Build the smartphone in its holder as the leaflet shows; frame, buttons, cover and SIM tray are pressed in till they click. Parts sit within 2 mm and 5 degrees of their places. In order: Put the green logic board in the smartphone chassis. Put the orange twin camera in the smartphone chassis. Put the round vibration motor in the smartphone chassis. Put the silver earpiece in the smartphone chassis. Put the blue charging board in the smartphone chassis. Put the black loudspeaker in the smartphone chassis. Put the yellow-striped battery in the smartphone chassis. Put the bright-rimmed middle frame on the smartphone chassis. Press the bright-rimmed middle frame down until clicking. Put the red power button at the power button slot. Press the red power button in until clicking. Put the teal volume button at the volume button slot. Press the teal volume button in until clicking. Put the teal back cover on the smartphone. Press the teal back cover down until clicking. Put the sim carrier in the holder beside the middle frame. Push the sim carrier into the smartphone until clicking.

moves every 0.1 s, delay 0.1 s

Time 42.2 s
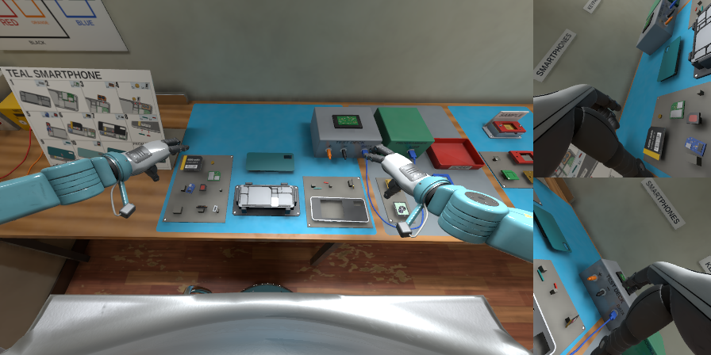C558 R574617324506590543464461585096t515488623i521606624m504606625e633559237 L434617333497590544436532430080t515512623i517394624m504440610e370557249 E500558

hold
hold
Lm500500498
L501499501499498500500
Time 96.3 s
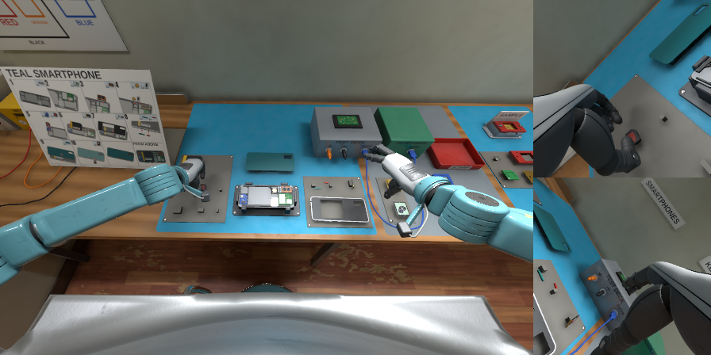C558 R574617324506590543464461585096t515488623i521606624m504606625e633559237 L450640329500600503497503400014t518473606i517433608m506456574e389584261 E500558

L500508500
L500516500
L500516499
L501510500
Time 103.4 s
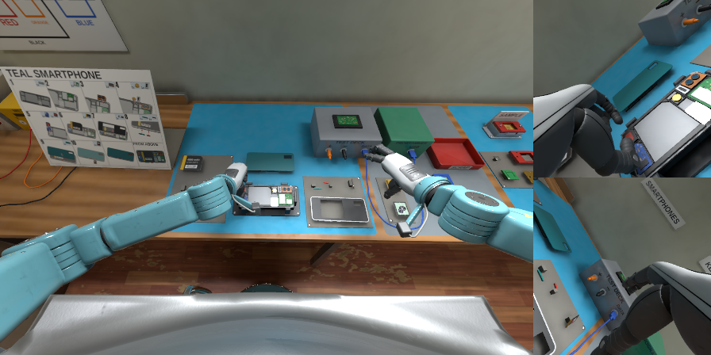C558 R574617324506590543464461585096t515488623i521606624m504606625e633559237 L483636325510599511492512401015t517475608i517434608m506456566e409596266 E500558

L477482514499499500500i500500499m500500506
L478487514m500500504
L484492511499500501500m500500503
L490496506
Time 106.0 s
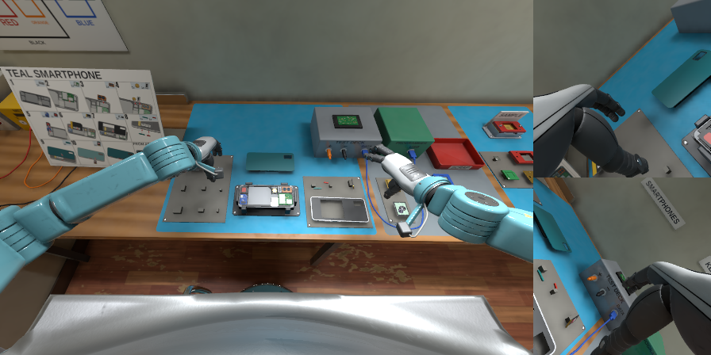C558 R574617324506590543464461585096t515488623i521606624m504606625e633559237 L461626338506600507495507400071t515496624i521410625m504409625e396585270 E500558

L476503514498499502500t500499500i500501500m500503500
L476504515498498502500t500497500i500503500m500502499
L477505515498498502500t500502500i500501500m500502500
L477506514i500499500m500501500
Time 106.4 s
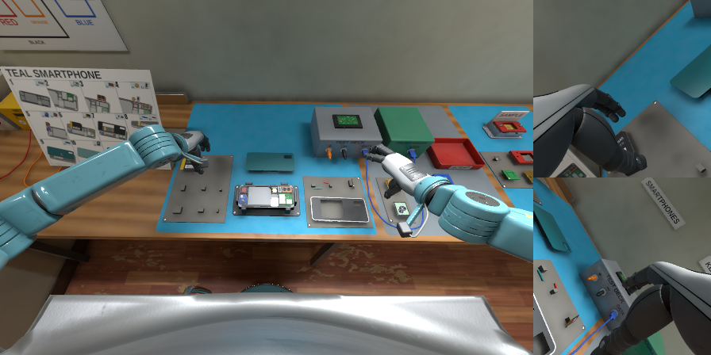C558 R574617324506590543464461585096t515488623i521606624m504606625e633559237 L451627344503600505497505400066t515493624i521412625m504411625e392580270 E500558

L477507514499499501500i500499500
L478510513498499502500
L480512513498499502500
L485515509499499501500
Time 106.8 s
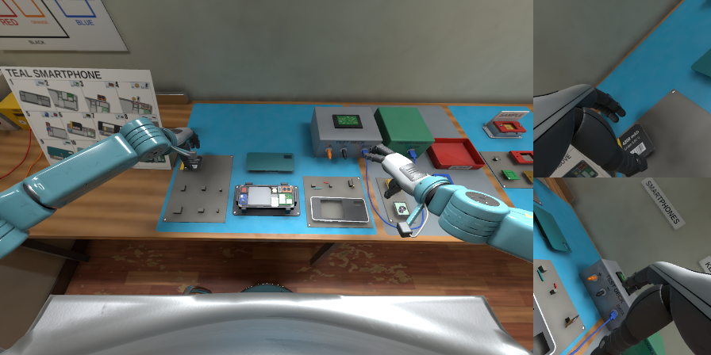C558 R574617324506590544464461585096t515488623i521606624m504606625e633559237 L441631350501600502498502400068t515494624i521412625m504411625e391578270 E500558

L490514506
L495511503
L498506501
hold
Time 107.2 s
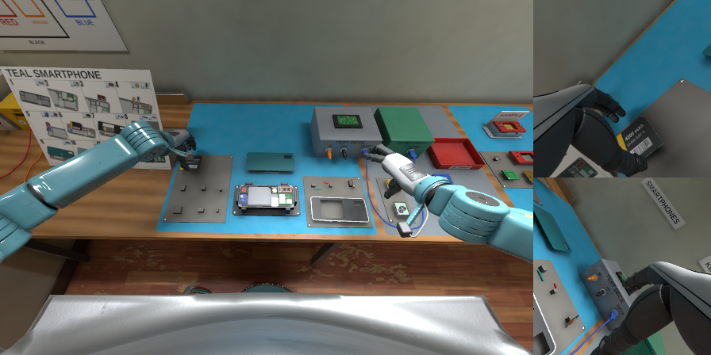C558 R574617324506590543464461585096t515488623i521606624m504606625e633559237 L437636352501600501499501400068t515494624i521412625m504411625e391579270 E500558

hold
hold
L500508500500500501500
L499515501
L500515500
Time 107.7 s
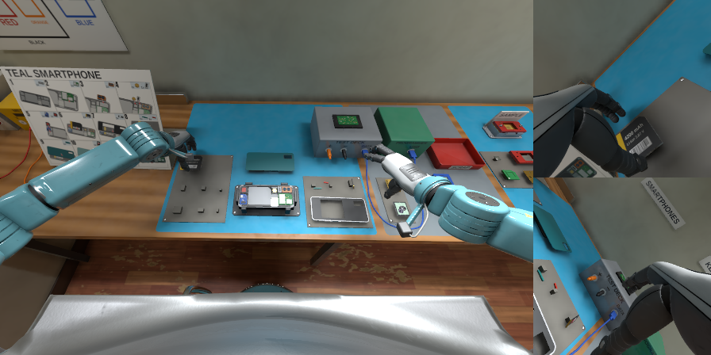C558 R574617324506590543464461585096t515488623i521606624m504606625e633559237 L437637352500600502499502400068t515494624i521412625m504411625e392580270 E500558

L500511500500499500500
L500506500
hold
hold
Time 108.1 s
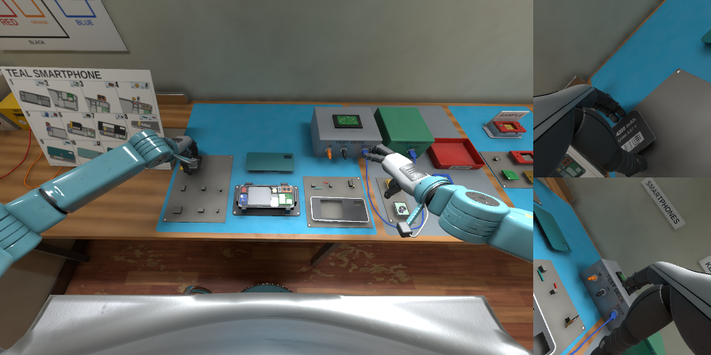C558 R574617324506590543464461585096t515488623i521606624m504606625e633559237 L437642352500600501499501400068t515494624i521412625m504411625e393582270 E500558

Lt500498500i500503500m500503500
Lt500495500i500505500m500505500
Li500505500m500505500
Lt500496500i500505500m500505500
Lt500496500i500505500m500505500
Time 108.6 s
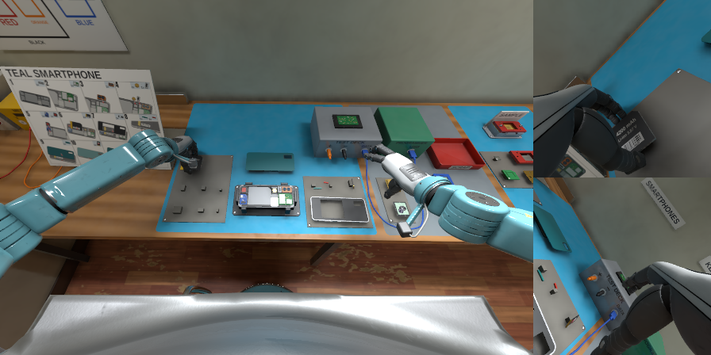C558 R574617324506590543464461585096t515488623i521606624m504606625e633559237 L437642352500600501499501400059t516490624i521417625m504416625e393582270 E500558

Lt500501500i500505500m500505500
Lt500498500i500501500m500500499
Lt500492500i500502500m500500499
hold
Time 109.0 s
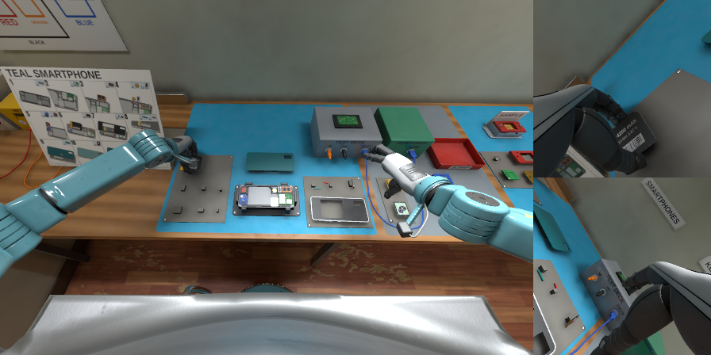C558 R574617324506590543464461585096t515488623i521606624m504606625e633559237 L437642352500600501499501400057t516491624i521419625m504419625e393582270 E500558

Li500503500m500502500
Li500505499m500503500
hold
Li500504500
R499500500500501500500
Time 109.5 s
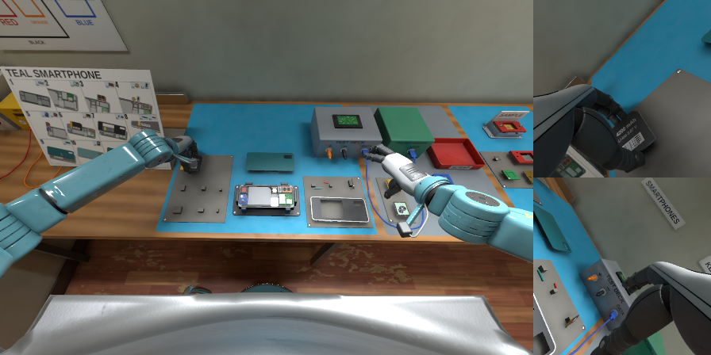C558 R574617324506590543464461585096t515488623i521606624m504606625e633559237 L437642352500600501499501400055t515489625i521419625m504418625e393582270 E500558

R495498498497503500500 L500496500
R490496495494506501500t500502501i500498501m500497500 L501491499
R484498492491509502500t500505501i500495501m500495500 L507485496
R481503489488510503500t500504501m500495500 L516482491e498495503
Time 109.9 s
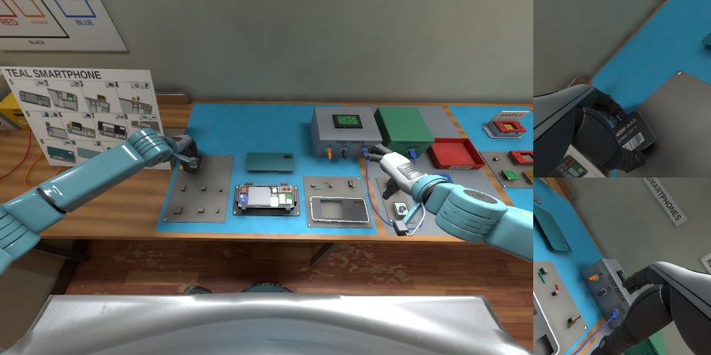C558 R572616323507592539468465588096t515488623i521605624m504606625e632561238 L437641352500600501499501400056t515489625i521419626m504418625e393581270 E500558

R479507488487511504500t500505501i500495500m500495500 L528482484
R479511489487512504500t500506501i500497501m500499500e482531515 L539484478
R478516489487511505500t500517502i500491502m500496500e479532514 L546489474
R479520489488511505500t500503500i500497500m500499500e478531510 L548493473
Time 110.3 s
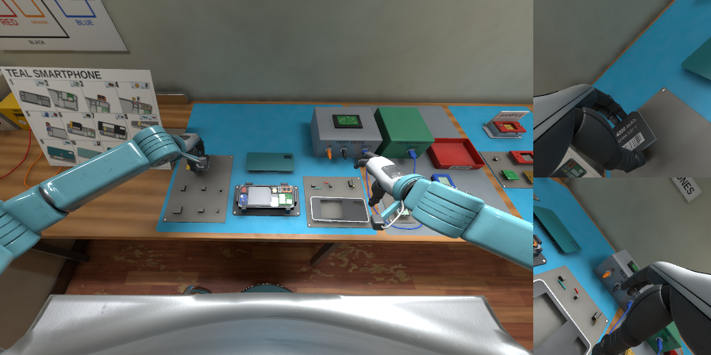C558 R563619317507598521485480597089t515495625i521599626m504600625e626574244 L448633346500600502500502400056t515489625i521419626m504418625e394582271 E500558

R481529489489511505500t500508501i500493500m500495500 L549496472
R484535491491510505500t500492499i500505499m500501500 L549497473
R490533494494506504500t500493499m500501500 L548500473
R495525497497503502500 L548501473e535516507
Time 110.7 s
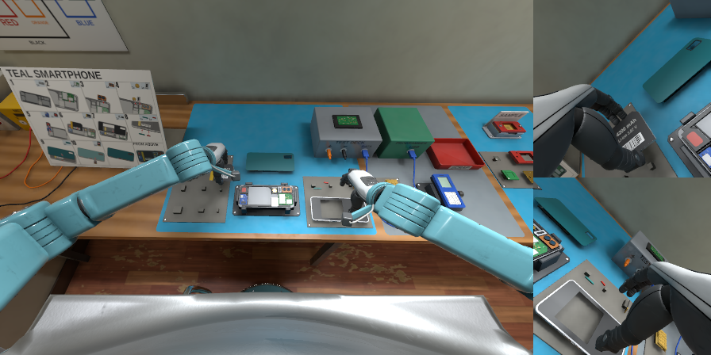C558 R555631312502600504501496600077t515503626i521593626m504597625e617587246 L469631335500600502500502400056t515489625i521419626m504418625e405588274 E500558

R499514499 L547504473e537515506
L544506475499500501500e537514503
L534509481e530511500
L522510488500500500500e519507498
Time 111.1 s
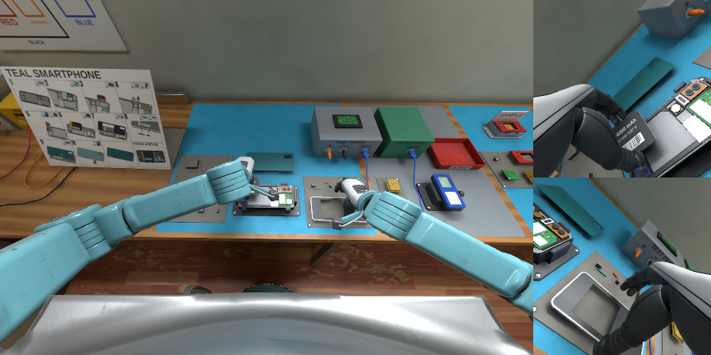C558 R554637311500600502504498600088t515496625i521598626m504598625e614589245 L489632323499600501500501400056t515489625i521419626m504418625e420595275 E500558

L511507494
L505503497
hold
hold
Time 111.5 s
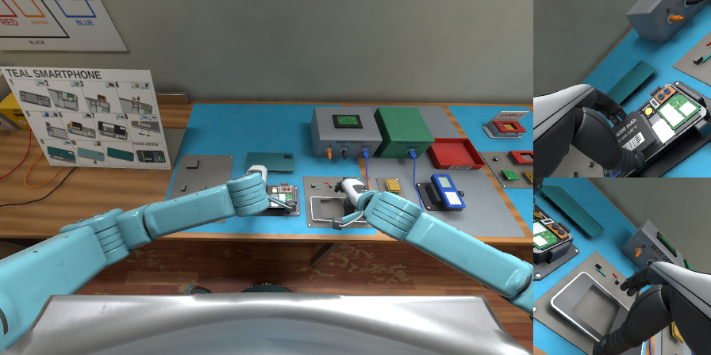C558 R554637311500600502504498600088t515496625i521598626m504598625e614589245 L495635320499600501500501400056t515489625i521419626m504418625e425597275 E500558

L500500500
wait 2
L500501500500500499500
L500502500
L499503500500499499500
L499503500t501495500i500503500m500502500
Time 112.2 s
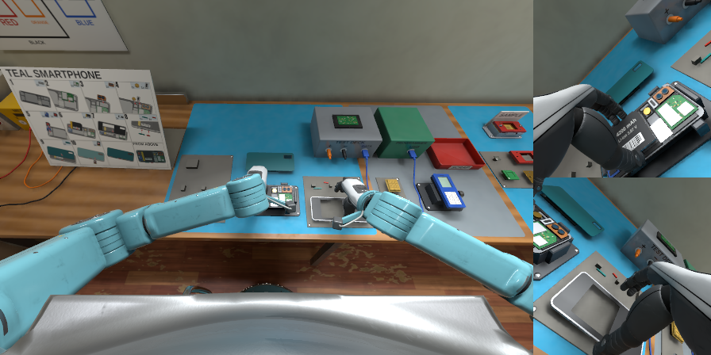C558 R554637311500600502504498600088t515496625i521598626m504598625e614589245 L495636320500600501500501400056t515489625i521419626m504418625e425597275 E500558

Lt500498500i500501500m500501500
Lt500501500i500499500m500499500
Lt500501500m500498500
Lt500502500i500498500m500497500
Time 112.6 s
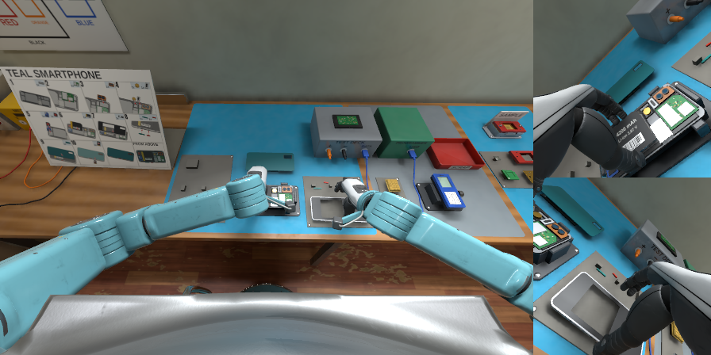C558 R554637311500600502504498600088t515496625i521598626m504598625e614589245 L495636320500600501500501400057t515490625i521418626m504418625e425597274 E500558

Lt500502500i500497500
Li500498500m500498500
L500501500
Lt500501500
hold
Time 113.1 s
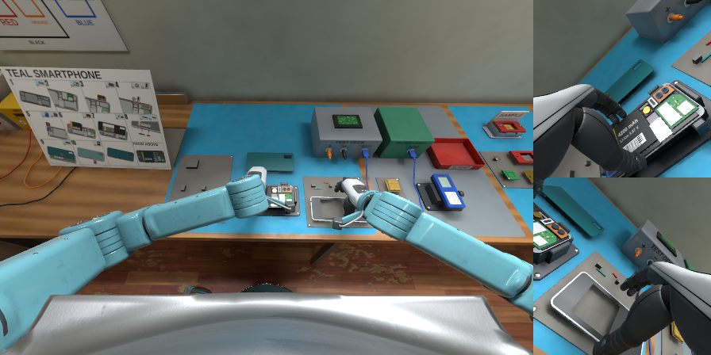C558 R554637311500600502504498600088t515496625i521598626m504598625e614589245 L495637320500600501501501400063t515493625i521415626m504415625e425597274 E500558

hold
R500504500 L500495500
R499508500 L499490500t500503500i500495500m500496500
R499510500 L495484500501501500500t500509500i500489500m500490501
R499510500 L488480500504503500500t500511500i500487500m500488501
R500508500 L474479500509506500500i500492500m500491500
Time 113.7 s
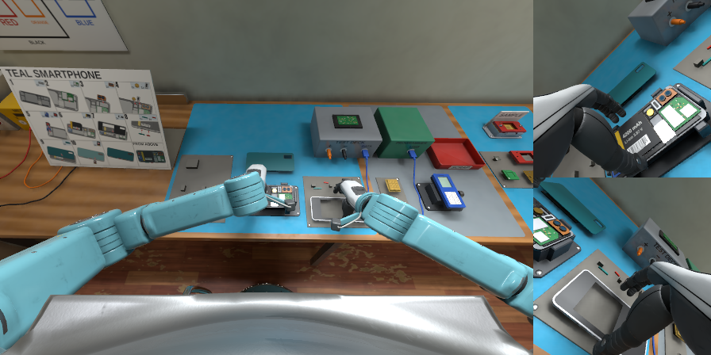C558 R554640311500600502504498600088t515496625i521598626m504598625e614590244 L494633320500600502500502400071t515496625i521410626m504411625e424597275 E500558

R500506500 L460481500513508501500e450486490
R500505500 L453487500515509500500e440481482
R500504500 L451492500515510499500e438477473
R500502500 L451498499515510499500e440473465
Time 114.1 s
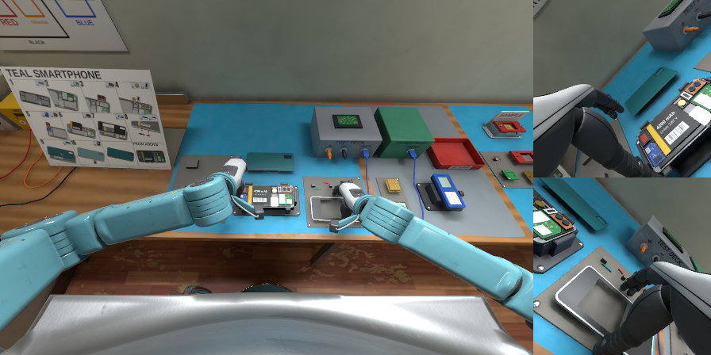C558 R554643311500600502504498600088t515496625i521598626m504598625e613591243 L480625320501598519490519402088t515505625i521402626m504402625e405591270 E500558

L454501500515509499500e448470463
L463505500512507499500e462475469
L474507499508505499500
L487506500504503499500
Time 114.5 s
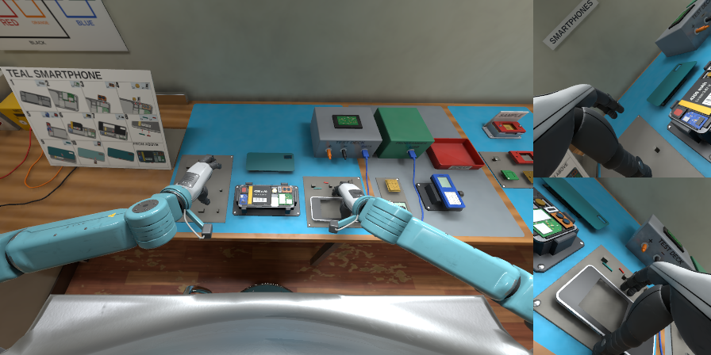C558 R554644311500600502504498600088t515496625i521598626m504598625e613591243 L461625321506592538478539411088t515505625i521402626m504402625e384580256 E500558

hold
hold
Rt500502500i500499500m500497500 L500500500
Rt500504500i500496500m500495500
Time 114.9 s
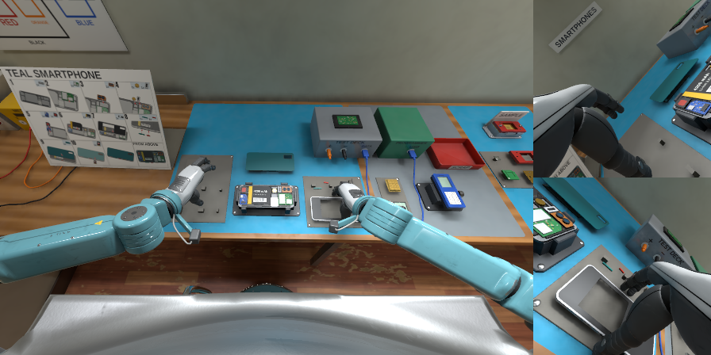C558 R554644311500600502504498600088t515496625i521598626m504598625e613591243 L458626321508591541475542413088t515505625i521402626m504402625e381578253 E500558

Rt500504500m500495500
Rt500504500i500497500m500495500
Rt500504500i500497500m500495500
Rm500495500
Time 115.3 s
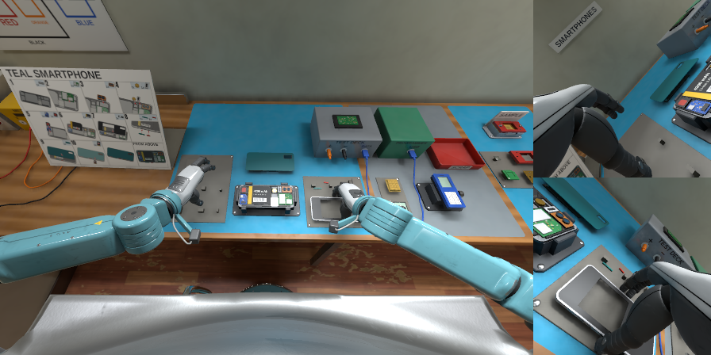C558 R554644311500600502504498600077t515501625i521594626m504592625e613591243 L458626321508591541476542413088t515505625i521402626m504402625e381578253 E500558

Rt500503500i500497500m500495500
Rt500499500i500497500m500501500
Rm500501500
Ri500497500
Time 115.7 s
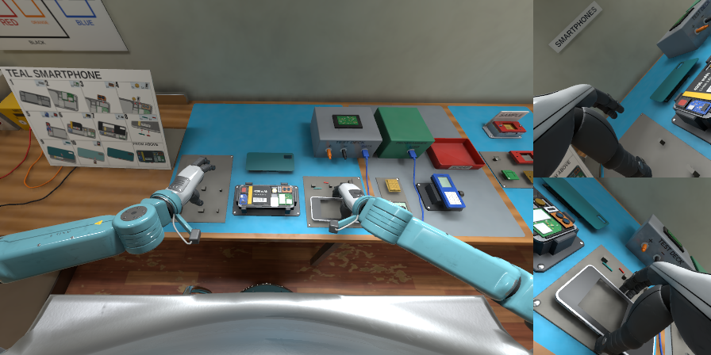C558 R554644311500600502504498600075t516501625i521590626m504591625e613591243 L458626321508591541476542413088t515505625i521402626m504402625e381578253 E500558

Rt500503500i500501500m500499500
Rt500509501i500498500m500497500
Rt500514500i500494500m500495499
Ri500492500
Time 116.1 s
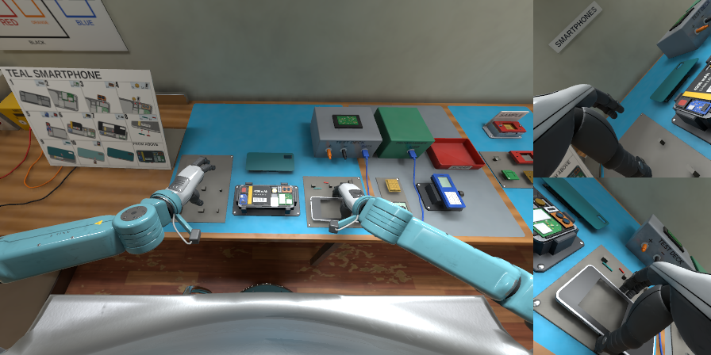C558 R554644311500600502504498600073t515503625i521590626m504590625e613591243 L458626321508591541476542413088t515505625i521402626m504402625e381578253 E500558

Rt500512500i500492500m500494500
Rt500512500i500492500
hold
hold
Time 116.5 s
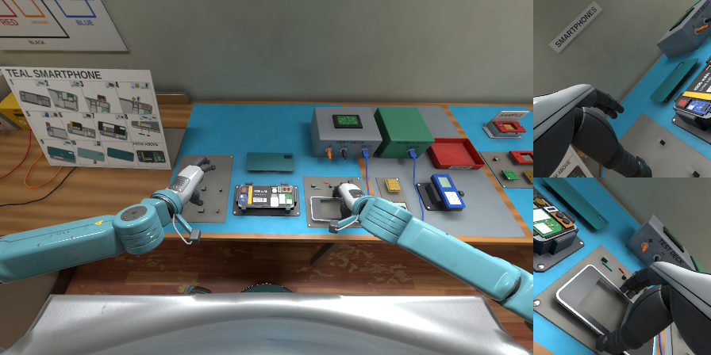C558 R554644311500600502504498600071t515503625i521589625m504590625e613591243 L458626321508591541476542413088t515505625i521402626m504402625e381578253 E500558

R500495500
R499490500
R493483501
R485478503500499500500
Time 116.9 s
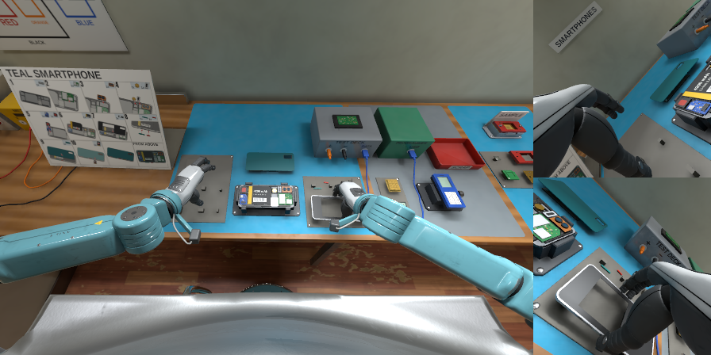C558 R553641311500600502504498600071t515503624i521589625m504589625e613591244 L458626321508591541476542413088t515505625i521402626m504402625e381578253 E500558

R473479505
R463483506e471517524
R458487507
R457490507500499500500
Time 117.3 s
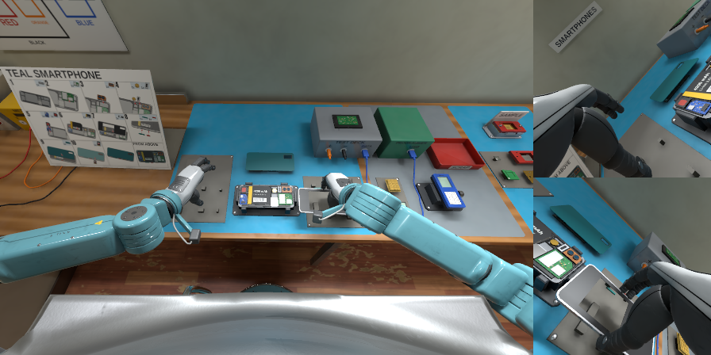C558 R541633313500600502503498600071t515503624i521589625m504589625e606596251 L458626321508591541476542413088t515505625i521402626m504402625e381578253 E500558

R457494507
R457497507500499500500
R456499507
R456500507t501513500e461505518
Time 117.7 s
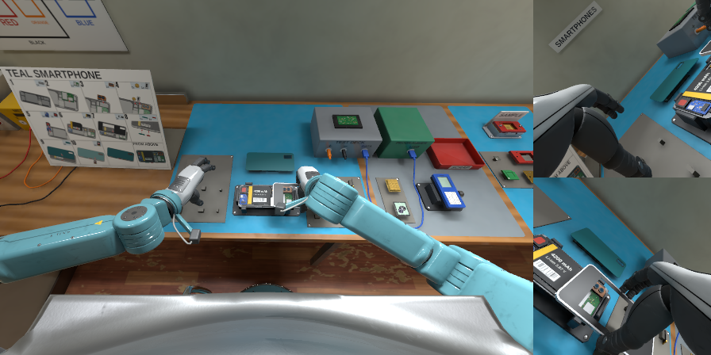C558 R522630316500600502502498600071t515503624i521589625m504589625e588602260 L458626321508591541476542413088t515505625i521402626m504402625e381578253 E500558

R457503507500499500500
R459506507
R467510505500499501500
R477511503
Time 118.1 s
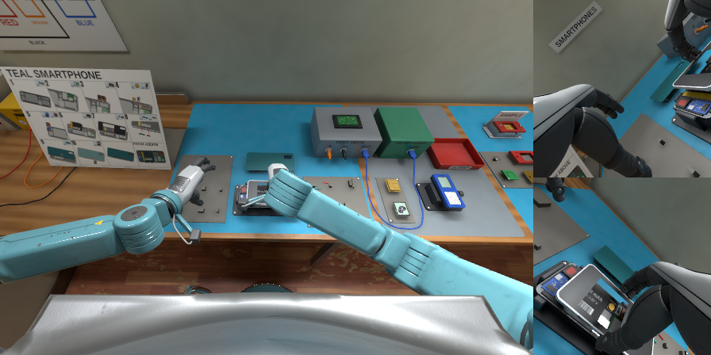C558 R504632319500600501501499600071t516503624i521589625m504589625e571604266 L458626321508591541476542413088t515505625i521402626m504402625e381578253 E500558

R488508502
R495504501
hold
hold
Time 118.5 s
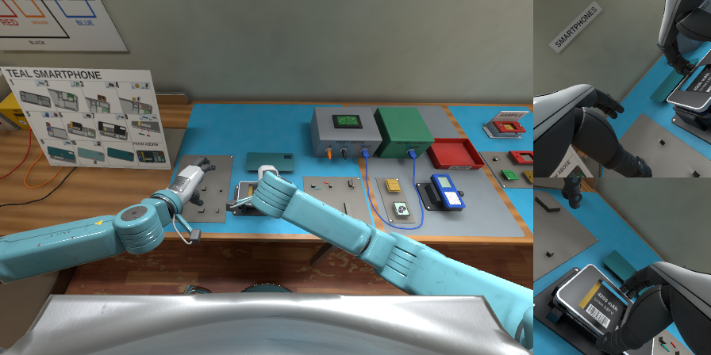C558 R500635320500600501500499600071t516503624i521589625m504589625e566604266 L458626321508591541476542413088t515505625i521402626m504402625e381578253 E500558

R500500500
hold
R500501500
R500503500500500498500
R500505500500500496500
R500506500
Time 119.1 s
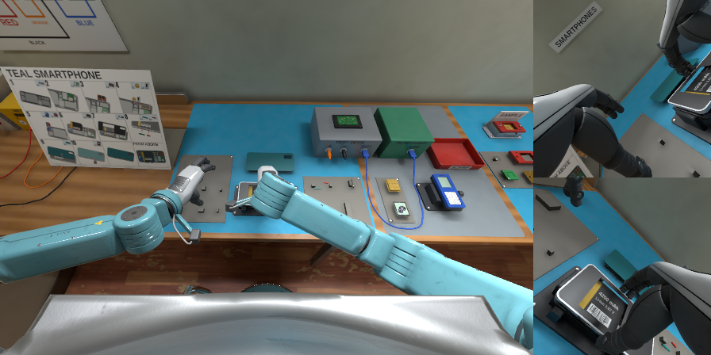C558 R500636320501600501500499600071t516503624i521589625m504589625e565605266 L458626321508591541476542413088t515505625i521402626m504402625e381578253 E500558

R500506500t501510500i499494500m500496499
Rt500503500i500498500m500499500
Rt500499500i500501500m500501500
Rt500499500i500501500m500502500
Rt500499500i500502500m500502500
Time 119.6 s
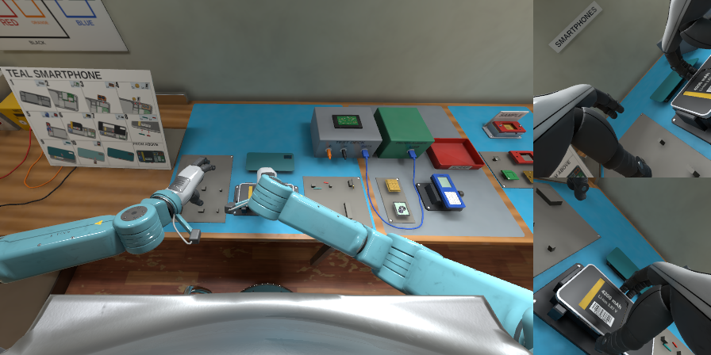C558 R500638320503600501500498600075t516501624i521591625m504591625e565605266 L458626321508591541476542413088t515505625i521402626m504402625e381578253 E500558

Rt500498500i500503500m500503500
hold
Rt500499500
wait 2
R500496500
R500492500
R500491499500500502500
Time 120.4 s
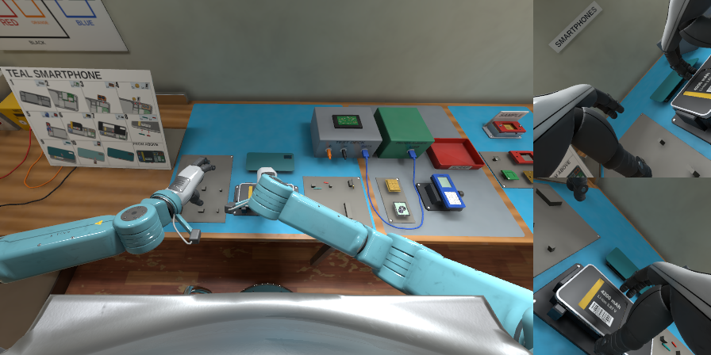C558 R500637320503600501500499600079t516499624i521593625m504593625e565605266 L458626321508591541476542413088t515505625i521402626m504402625e381578253 E500558

R500492499499501503500
hold
hold
R500500500
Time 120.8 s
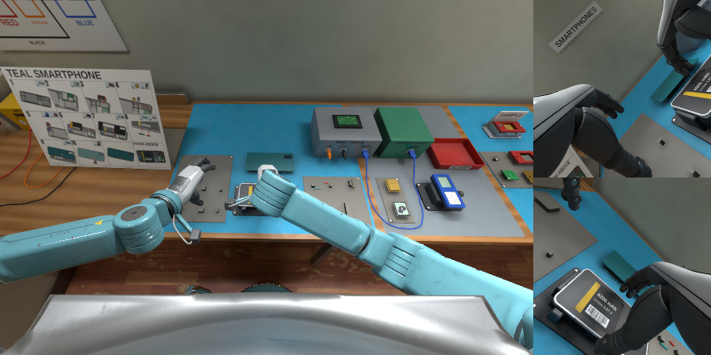C558 R500634320500600501501499600079t516499624i521593625m504594625e565604266 L458626321508591541476542413088t515505625i521402626m504402625e381578253 E500558

Rt500507500i500494500m500494500
Rt500512500i500489500m500489500
Rt499512500i500488500m500488500
Rt500504500i500498500m500499500
Ri500499500m500499500
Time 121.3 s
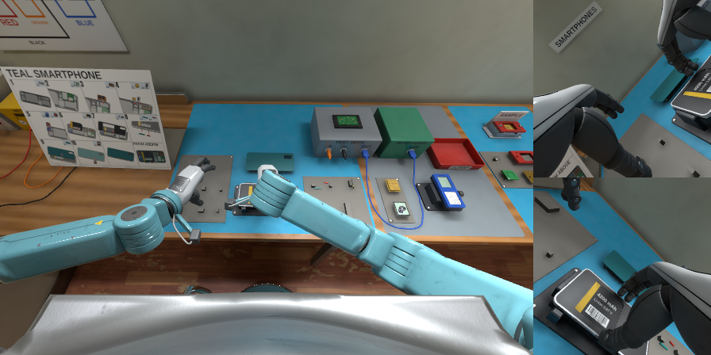C558 R500634320500600501501499600057t515511624i521582625m504583625e565604266 L458626321508591541476542413088t515505625i521402626m504402625e381578253 E500558

Rt500500501i500499500m500499500
Rt500506500i500494500m500496500
Rt500502500i500498500m500498500
Rt500502500i500498500m500498500
Ri500501500m500499500
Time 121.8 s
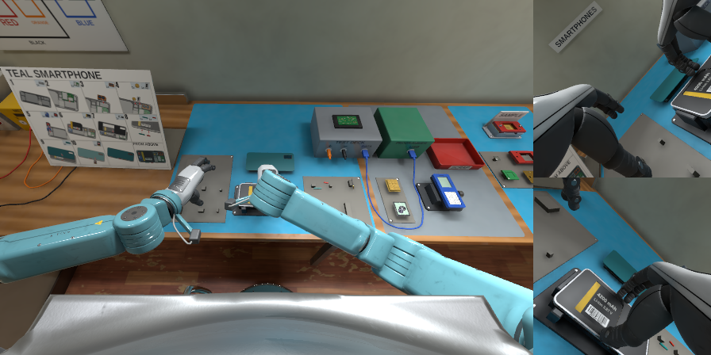C558 R500634320500600501501499600052t515513625i521580625m504581625e565604266 L458626321508591541476542413088t515505625i521402626m504402625e381578253 E500558

R500502500
R500506500
R500508500
R501509500e503500501
R501511500
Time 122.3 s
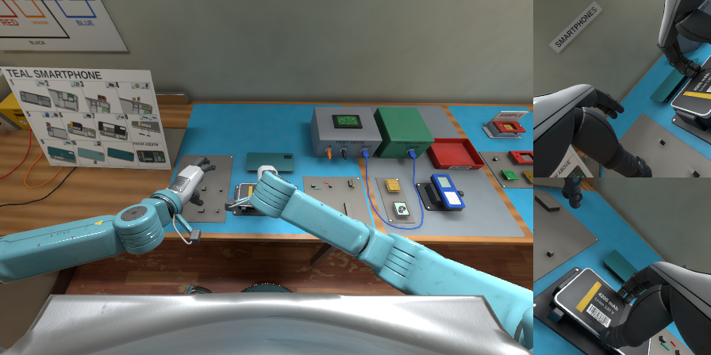C558 R500635320500600501501499600052t515513625i521580625m504580625e565605266 L458626321508591541476542413088t515505625i521402626m504402625e381578253 E500558

R501514499
R501516499t500502499
hold
Rt501503500i501502500m500502501
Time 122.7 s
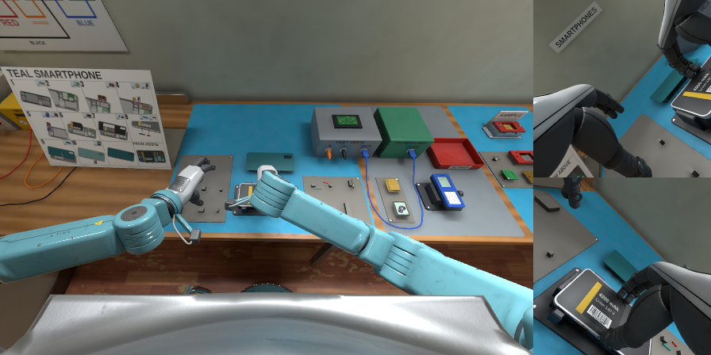C558 R499636320499600501501499600053t514512624i521579625m504579625e565604267 L458626321508591541476542413088t515505625i521402626m504402625e381578253 E500558

hold
Rt502504501
R502510499t502504501
R502503498t502505501i501502501m501503501
R504496500500498499500
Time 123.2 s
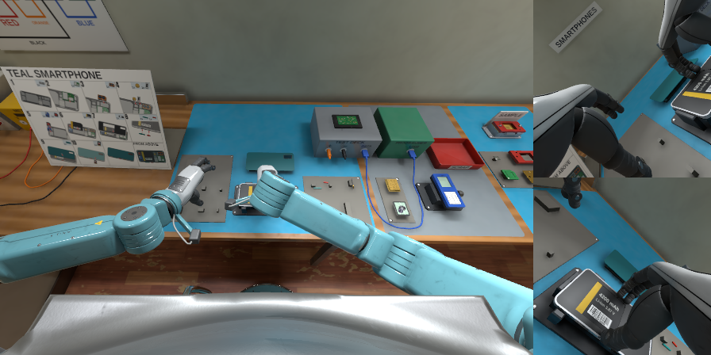C558 R499635320500600501501499600053t514512624i521580625m504580625e565604267 L458626321508591541476542413088t515505625i521402626m504402625e381578253 E500558

R508487502500496500500t502504500m500502501
R515483505500492500500t501501500m499500500
R523488507501488500500t500498500i499499500m500499500
R524493508501488500500t499497500
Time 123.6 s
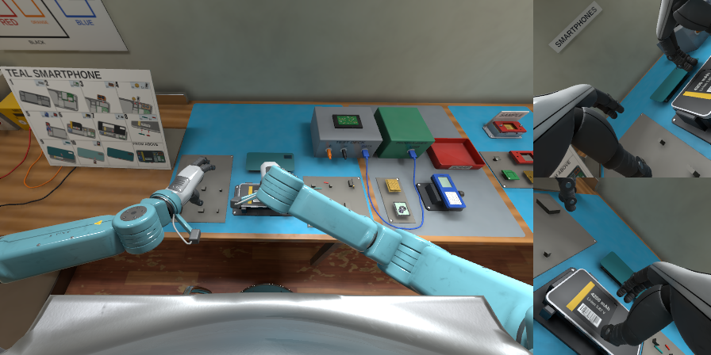C558 R503631320500600500495500600051t516516625i522582626m504582626e569603268 L458626321508591541476542413088t515505625i521402626m504402625e381578253 E500558

R519495506500490500500
R511496504500494500500
R506498502500497500500
hold
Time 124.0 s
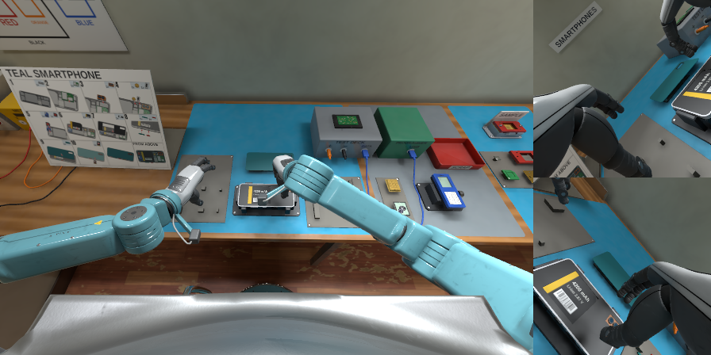C558 R511629323500600501481499598053t516514625i521581626m505581626e580601269 L458626321508591541476542413088t515505625i521402626m504402625e380578253 E500558

hold
hold
Rt500499500i500501500m500499499
Rt500494501i499507501m500489495
Rt500487501i497514501m500471479
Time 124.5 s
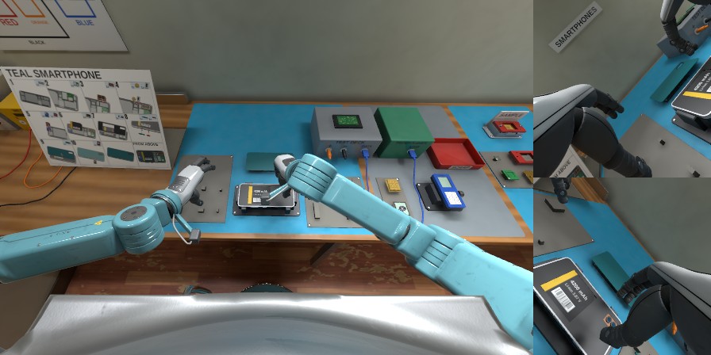C558 R512629323500600501480499598053t516513625i521581626m505581626e581600269 L458626321508591541476542413088t515505625i521402626m504402625e381578253 E500558

Rt500484500i495521498m501466460
Rt500483498i496514497m502477458
Rt500487497i497509497m501491476
Rt500491498m501497491
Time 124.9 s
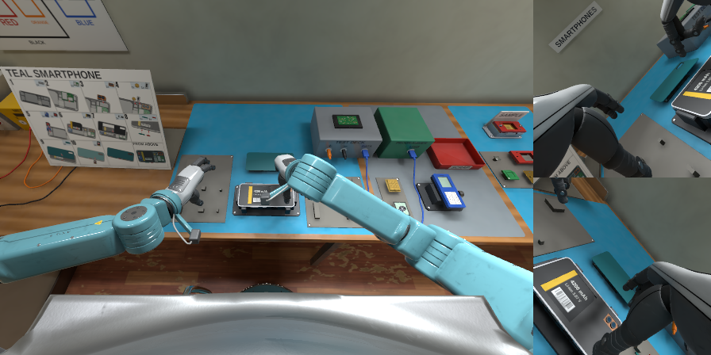C558 R512629323500600501480499598064t515494625i516602625m506544582e581600269 L458626321508591541476542413088t515505625i521402626m504402625e381578253 E500558

Rm500500495
Ri500501500
hold
R502499501500498500500
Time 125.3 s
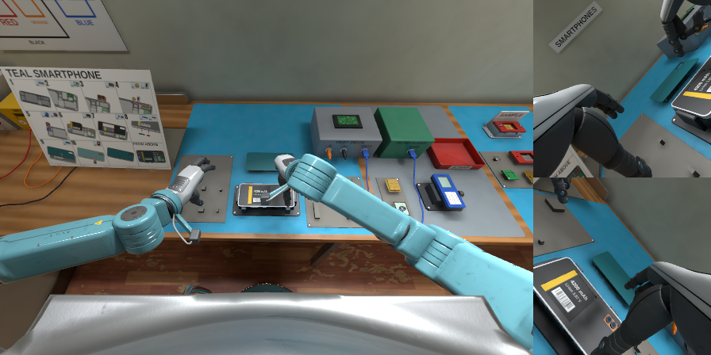C558 R512629323500600501480499598072t515487623i515606624m506543575e580600269 L458626321508591541476542413088t515505625i521402626m504402625e381578253 E500558

R506496502500494501500
R511494504500490501500t500504501i500496501e521490504
R514495505501486500500t500510502i500491502
R516497505501485500500t500512501i500489501
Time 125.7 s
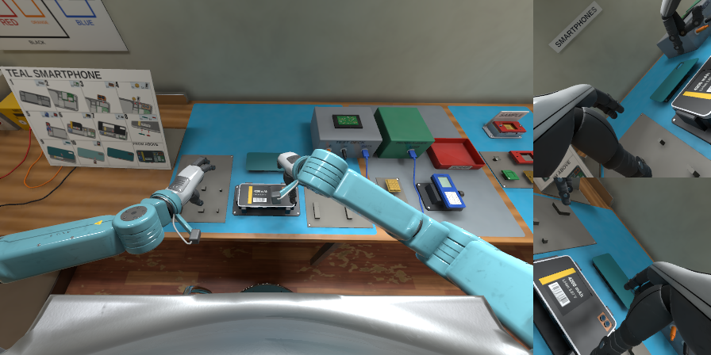C558 R515627325500600501470498595068t515490624i515603625m506544574e585598269 L458626321508591541476542413088t515505625i521402626m504402625e381578253 E500558

R516500505500485500500t500512499i500487496
R515501505500485500500t500510495i500489492
R515501505500485500500t499511489i500488485
R516502505500485500500t500512484i501489486
